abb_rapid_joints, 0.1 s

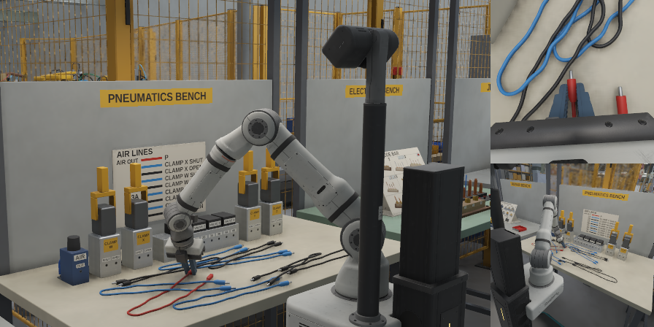R joints -33 40 103 -42 46 121, 570 204 15, 26 -40 -88, -83 -55 1, 12. Torso joints 479. Base. Camera -955 1321 633, 74 -65 -15, -66 -75 0
MoveAbsJ [-32.9,39.6,103.0,-41.9,45.6,121.3], vmax, fine, tool0;
g_MoveTo 12.4;
Set_torso [478.8];
Set_base [0.0,0.0,0.0];

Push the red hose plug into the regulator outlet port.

MoveAbsJ [-33.5,36.7,103.1,-40.6,47.2,117.8], vmax, fine, tool0;
g_MoveTo 0.0;
Set_base [-0.1,0.0,0.0];
